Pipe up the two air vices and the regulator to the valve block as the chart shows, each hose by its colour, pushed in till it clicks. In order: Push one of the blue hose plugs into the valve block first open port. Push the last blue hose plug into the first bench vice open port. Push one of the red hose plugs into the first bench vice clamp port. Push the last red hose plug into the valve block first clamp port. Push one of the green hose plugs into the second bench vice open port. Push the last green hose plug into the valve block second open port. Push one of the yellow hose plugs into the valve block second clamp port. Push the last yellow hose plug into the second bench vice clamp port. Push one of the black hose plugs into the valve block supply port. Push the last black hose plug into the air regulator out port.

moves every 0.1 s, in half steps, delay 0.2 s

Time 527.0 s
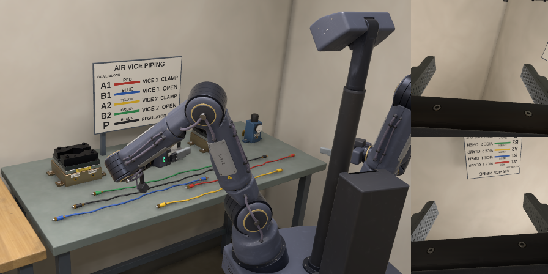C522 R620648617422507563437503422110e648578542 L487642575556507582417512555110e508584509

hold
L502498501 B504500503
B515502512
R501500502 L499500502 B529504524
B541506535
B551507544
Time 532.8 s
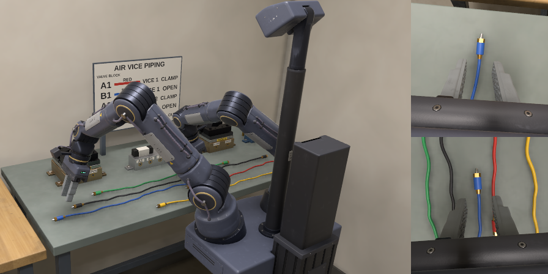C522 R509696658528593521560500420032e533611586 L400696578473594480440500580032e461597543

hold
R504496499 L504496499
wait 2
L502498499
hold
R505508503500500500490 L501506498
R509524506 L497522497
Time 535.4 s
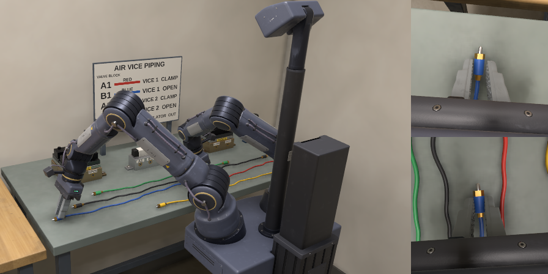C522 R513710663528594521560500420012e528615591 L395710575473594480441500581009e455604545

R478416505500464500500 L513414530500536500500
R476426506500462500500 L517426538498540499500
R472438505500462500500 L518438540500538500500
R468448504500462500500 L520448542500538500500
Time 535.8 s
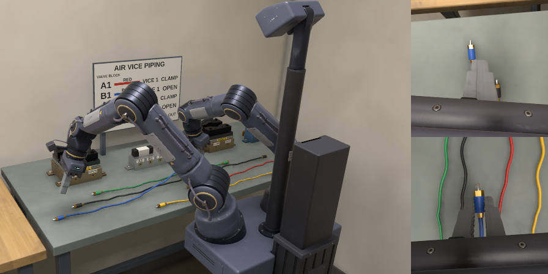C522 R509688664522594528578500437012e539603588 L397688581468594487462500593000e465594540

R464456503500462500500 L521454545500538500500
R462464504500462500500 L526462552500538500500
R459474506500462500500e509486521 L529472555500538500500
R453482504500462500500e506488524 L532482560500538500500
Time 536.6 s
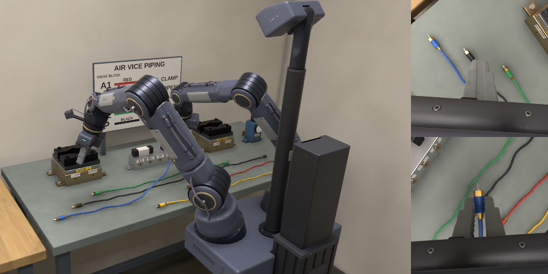C522 R490674666504593535599499490012e543598595 L408674604466594506519500598000e468592540

R455522507499462502500 L524522558500538500500
R458530510500462500500e480516522 L519530555500538500500
R460536512500462500500e475522518 L515536552502538501500
R462546513499462502500e471526517 L512546551502538501500
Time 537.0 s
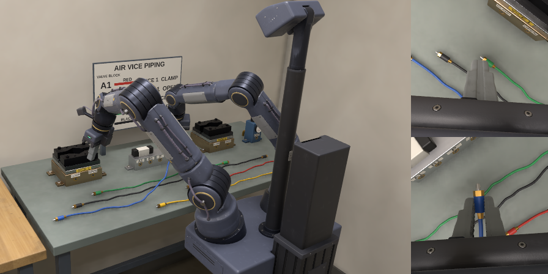C522 R479678668493594535598500519012e540600600 L413678618470594515547501588000e463596544

R465552514499462502500e471528523 L508552548500538500500
R468566519499462502500e468536529 L504566547500538500500
R468576520499466502500e463544530 L499576543500534500500
R474578522500478500500e460550527 L495576536500522500500
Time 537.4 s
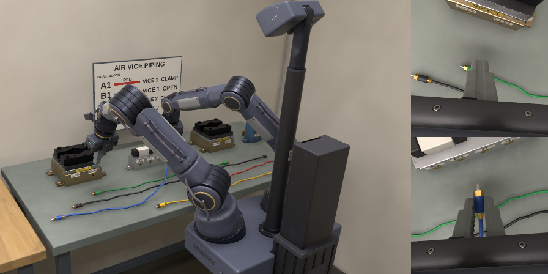C522 R470689671484594531588500547012e533606605 L414689629476594524571501571000e454605549

R480576520500488500500e464550528 L492574529502512501500
R488558515 L495556519
R493540511 L496538514
R499518504 L498516506500500500500
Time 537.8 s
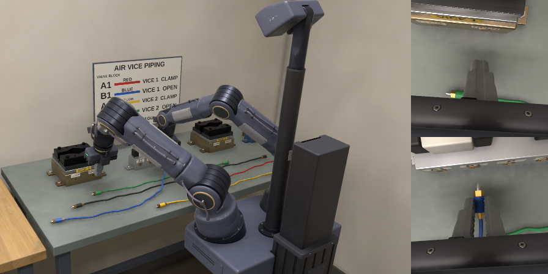C522 R464706675480594528581500559012e526616610 L412706637480594527580500560000e446615555

hold
L502498499
hold
R502498501500498500500
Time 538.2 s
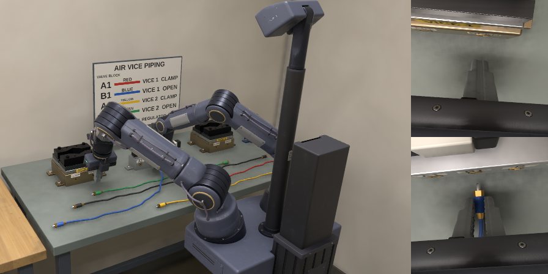C522 R464710676479594528581500559012e525618611 L412710638480594527580500559000e445617556

R500492500
R499484502
R497486505
R494494509
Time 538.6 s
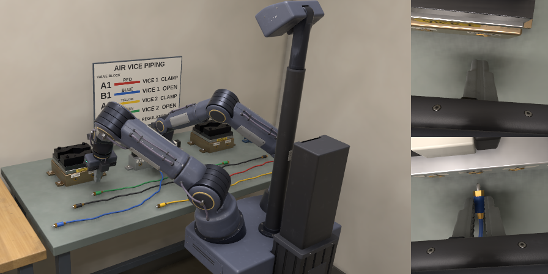C522 R463708677479594528580500559012e525617611 L412710638480594527580500559000e445617557

R495500511502500501500
R495500511
R495498511
R495498513
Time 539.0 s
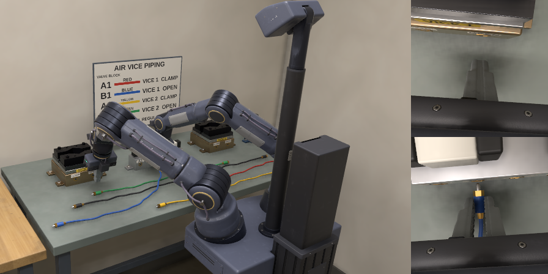C522 R461708679479593529580500560012e524619613 L412710638480594527580500559000e445617557

R490498516
R489498520
R487498519
R486498521
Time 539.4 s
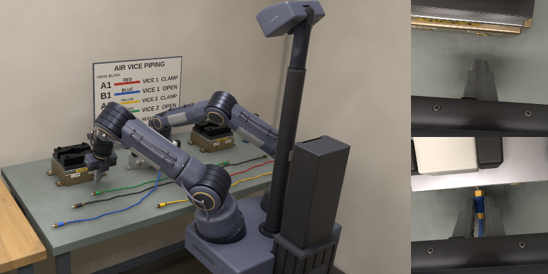C522 R461708680480594528581499559012e524621615 L412710638480594527580500559000e445617557

hold
R492496514
R498496506
R505496497
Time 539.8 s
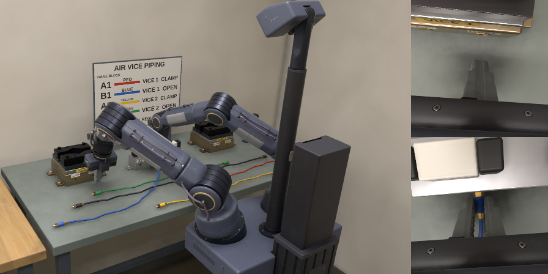C522 R460708681481594527581499559012e523622616 L412710638480594527580500559000e445617557

R505496495
hold
hold
R505496497499500502520
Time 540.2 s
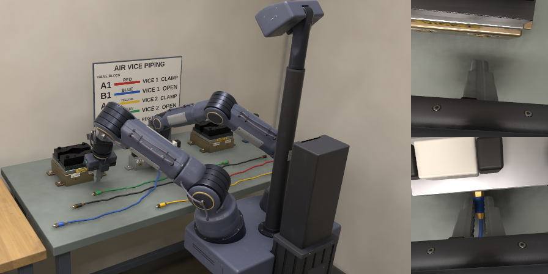C522 R460708681479593529580500559012e524620614 L412710638480594527580500559000e445617557

hold
hold
hold
hold
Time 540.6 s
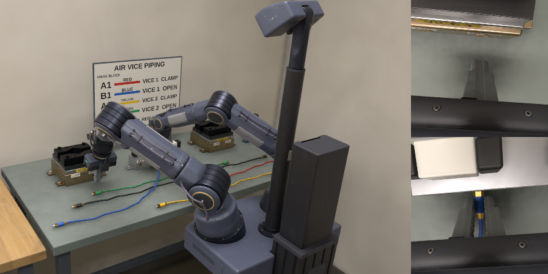C522 R460708681478593529580500560016e524620614 L412710638480594527580500559000e445617556

R502498499
R505488495 L502498501500500500532
R512470487
R521444475 L505488495
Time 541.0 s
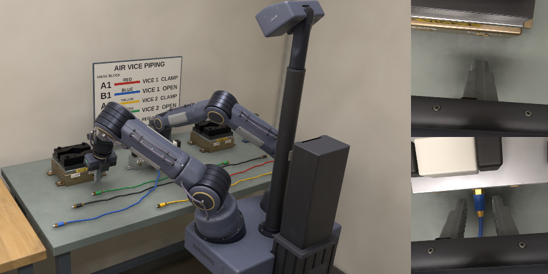C522 R460708680478593529580500559032e524620614 L412710638480594527580500559000e445617556

R528420466 L510468486
R531412463 L512450472499496502500
R528418464 L512442456500486500500
R525432469 L507446450500476500500
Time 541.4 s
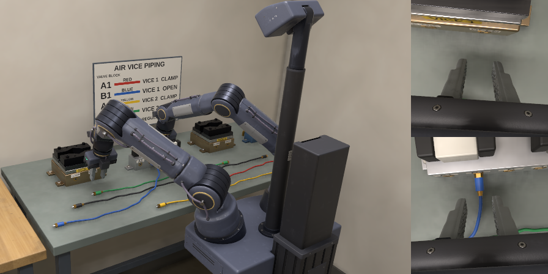C522 R465692673478593529580500560032e531608606 L413704635479594527580500560032e448612553

R520448478 L503462451500470500500
R513470489 L500480454500466500500
R505486495 L498486454500464500500
L498488452500464500500e518480486
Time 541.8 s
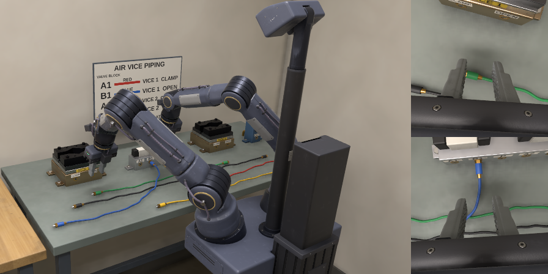C522 R469681668478593529580500559032e537602601 L413696624474594522565500576032e455603548

R502498499 L498492454500466500500e516486488
L496496451500464500500e517486492
L496498451500464500500
L496498451500464500500
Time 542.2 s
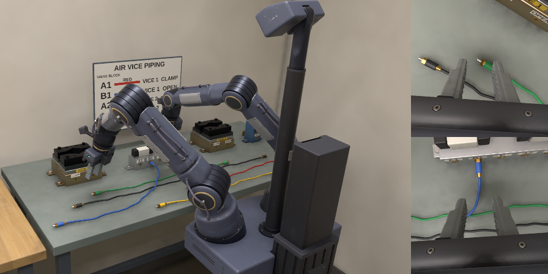C522 R469681668478593529580500559032e537602601 L412694614469594515542500591032e460599545

L496500451498466499500
L495500449498466499500
L497500450500464500500
L496500451500464500500
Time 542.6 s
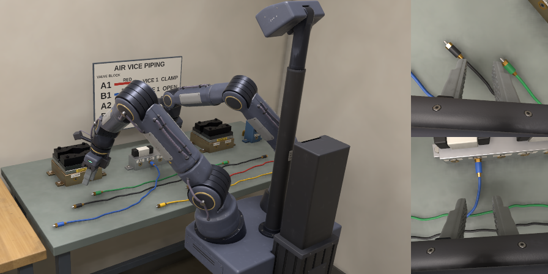C522 R469680668478593529580500559032e537602601 L411695603467594506517500599032e463596543

L496500451499466502500
L496498451499466502500
L498498452500464500500
L499500450500464500500
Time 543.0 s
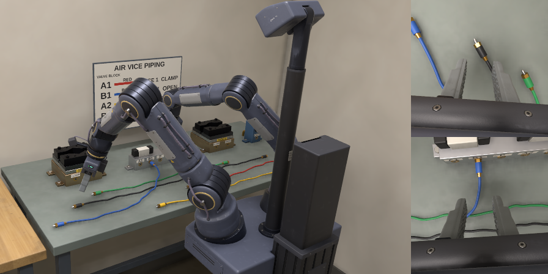C522 R469680668478593529580500560032e537602601 L409695593466594497490500600032e466594542

L498500452500464500500
L496500451500466500500
L496500451500468500500
L499500450500472500500
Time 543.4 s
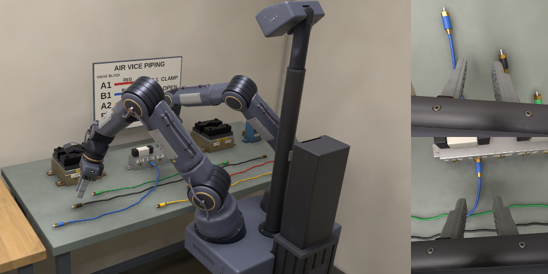C522 R469680668478593529580500560032e537602601 L408695582468594488464499593032e467593541

L498500452500480500500
L498500462498488499500
L500498484
hold
